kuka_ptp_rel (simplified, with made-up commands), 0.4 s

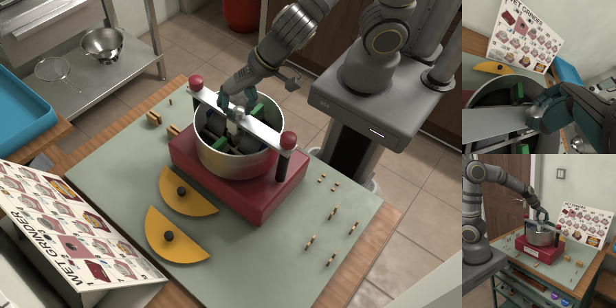R joints 56 1 44 118 -32 37 55, 457 -123 241, -3 4 -100, 71 -71 -5, 19, tips 14 22 104, 21 53 104, 6 55 105. Torso joints 570. Base. Camera 883 211 828, -45 -38 -81, -64 76 0

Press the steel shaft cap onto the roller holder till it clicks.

PTP_REL {A1 0.16, A2 -0.46, A3 -0.22, A4 -0.46, A5 1.20, A6 0.42, A7 -1.36}
GRIP(5.3)
SET_thumb({thumb_x -2.0, thumb_y -10.4, thumb_z 5.3})
SET_index({index_x 0.8, index_y 4.6, index_z 2.5})
SET_middle({middle_x 0.3, middle_y 3.9, middle_z 1.8})
